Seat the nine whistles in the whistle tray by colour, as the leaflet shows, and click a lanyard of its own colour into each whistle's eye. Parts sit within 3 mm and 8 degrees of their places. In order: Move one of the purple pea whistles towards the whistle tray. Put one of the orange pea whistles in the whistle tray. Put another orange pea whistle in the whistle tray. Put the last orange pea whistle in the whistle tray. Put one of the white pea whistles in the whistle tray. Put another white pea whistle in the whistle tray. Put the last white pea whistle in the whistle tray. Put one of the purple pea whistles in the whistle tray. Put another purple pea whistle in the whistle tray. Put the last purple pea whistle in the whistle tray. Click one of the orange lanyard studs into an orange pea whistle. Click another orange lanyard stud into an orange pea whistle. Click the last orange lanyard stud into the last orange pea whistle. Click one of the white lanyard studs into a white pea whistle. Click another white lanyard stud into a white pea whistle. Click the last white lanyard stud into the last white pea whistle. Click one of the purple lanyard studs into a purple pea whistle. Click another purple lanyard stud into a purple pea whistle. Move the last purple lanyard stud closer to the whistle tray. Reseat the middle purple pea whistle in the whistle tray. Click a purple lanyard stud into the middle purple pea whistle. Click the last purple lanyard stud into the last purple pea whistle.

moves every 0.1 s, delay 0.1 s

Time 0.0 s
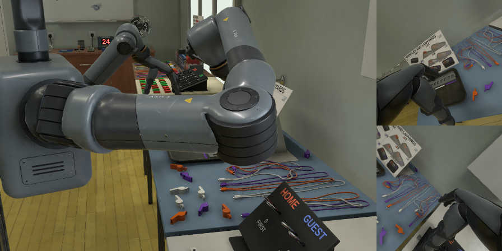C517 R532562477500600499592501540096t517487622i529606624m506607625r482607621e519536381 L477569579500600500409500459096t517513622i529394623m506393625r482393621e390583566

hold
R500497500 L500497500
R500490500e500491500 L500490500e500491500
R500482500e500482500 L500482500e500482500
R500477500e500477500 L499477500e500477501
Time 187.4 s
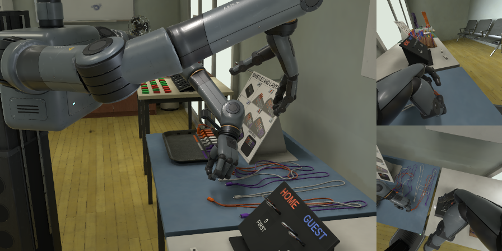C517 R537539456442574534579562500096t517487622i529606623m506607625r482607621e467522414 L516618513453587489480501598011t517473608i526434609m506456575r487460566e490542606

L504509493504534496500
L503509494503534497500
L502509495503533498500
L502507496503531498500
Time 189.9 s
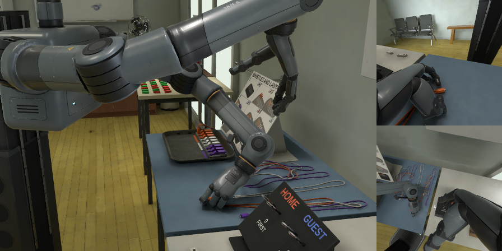C517 R536539456442574534579562500096t517487622i529606623m506607625r482607621e467522414 L517635507468589533560492580011t518473607i526434609m506456575r487460566e498553565

Li500501500
Li500502500
L499501500t499496501i499505500
hold
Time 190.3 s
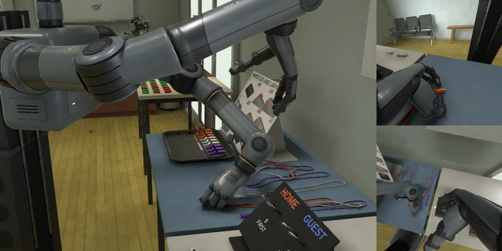C517 R536539456442574534579562500096t517487622i529606623m506607625r482607621e467522414 L517635507468589533560492580011t518473607i526435609m506456575r487460566e498553565

Li499505500
L500501500t499498500i499505500
Lt499498500i499505500
L499501500i499505500
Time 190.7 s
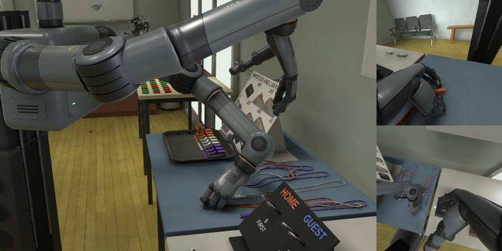C517 R536539456442574534579562500096t517487622i529606623m506607625r482607621e467522414 L517635507468589533560492580004t518469607i525441609m506456575r487460566e498552565

Lt499497501i499505500
Lt500500501i500501499
Lt500497499i500504497m500500498r500500498
L499498500t500496499i500504497m500500497r500500497
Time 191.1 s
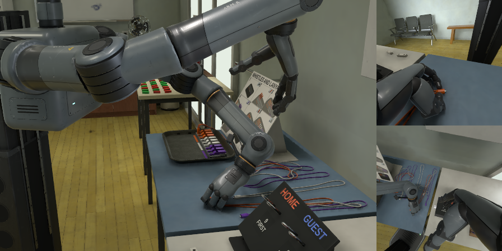C517 R536539456442574534579562500096t517487622i529606623m506607625r482607621e467522414 L517635507468589533560492580001t518468607i525445610m506456575r487460566e498552566

L499493500
L501483501t501497499i500503499m500500497r500500497
L501474503t501498499i500502499m500500497r500500497
L504463512499499499500m500500497
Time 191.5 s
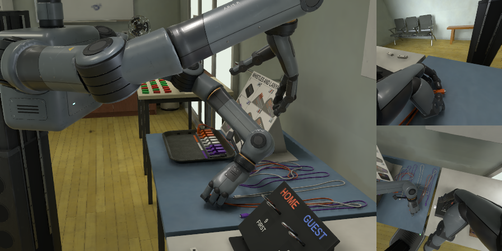C517 R537539456442574534579562500096t517487622i529606623m506607625r482607621e467522414 L517631507469589533560492579000t517468607i525446608m506456572r487460563e499550567

L509453524497497498500i500502499r500499498
L513450535494495497500
L515452541492493496500r500499500
L516453545489492496500t501496499i500503499m500500499
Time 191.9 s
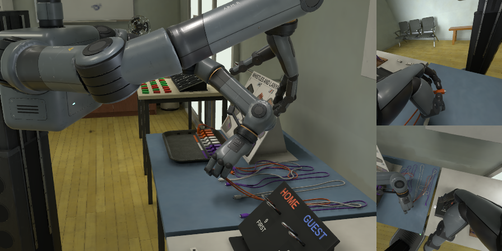C517 R537539456442574534579562500096t517487622i529606623m506607625r482607621e467522414 L521613516471592528557493582000t517468607i525446608m506456569r487459561e500538584

L515455547487491496500r500500499
L514455547484489495500i500504499m500499498
L514455547482488495500r500499498
L513454548479486494500t501496499i500504498m500499498
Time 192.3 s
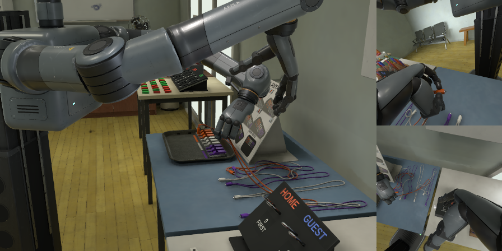C517 R537539456442574534579562500096t517487622i529606623m506607625r482607621e467522414 L528593535476597505544506589000t517467607i525446609m506456568r487459560e490528608

L511454547477484493500r500499499e456483541
L510453546477482492500
L508452545477480490500
L503453543479479488500
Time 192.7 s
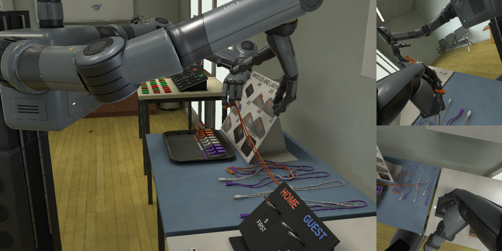C517 R537539456442574534579562500096t517487622i529606623m506607625r482607621e467522414 L533572555491595469525532591000t517467608i525446609m506455566r487458559e470520627

L498454544481477487500
L485472545486476486500
L473496546492476486500
L474513549498476486500e442466491
